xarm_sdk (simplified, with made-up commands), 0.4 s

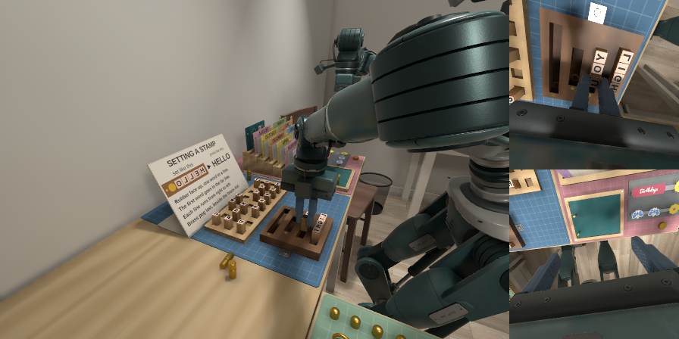R 331 -118 232, 0 0 -100, 0 -100 0, 110. L 357 233 52, 0 0 -100, -100 9 0, 15. Base. Camera 281 717 387, 35 -84 -40, -92 -38 -1
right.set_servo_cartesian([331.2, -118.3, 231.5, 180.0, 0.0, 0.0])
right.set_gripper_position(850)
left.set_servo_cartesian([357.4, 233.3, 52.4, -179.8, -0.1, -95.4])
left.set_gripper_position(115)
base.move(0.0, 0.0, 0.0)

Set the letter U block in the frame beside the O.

left.set_servo_cartesian([357.4, 232.5, 42.9, -179.7, -0.1, -95.4])
left.set_gripper_position(0)
base.move(-0.1, 0.0, 0.0)
